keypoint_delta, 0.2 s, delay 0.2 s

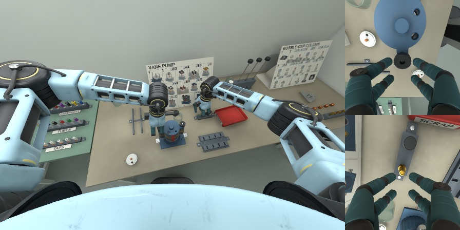R 173 594 403, 0 100 0, 45 0 -89, 22, tips 18 -19 131, 19 19 131, -19 19 131, -19 -20 131. L -78 497 247, -14 99 -2, 18 0 -98, 36, tips 18 26 131, 19 -26 131, -19 -24 130, -19 24 131. Base. Head 0 57. Camera 1449, 0 84 54, 100 0 0

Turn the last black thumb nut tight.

R500500500500501500500501500t500500500i500500500m500500500r500500500 L500500500566499517487499429t500500500i500501500m500499501r500501500 B500500500 E500500
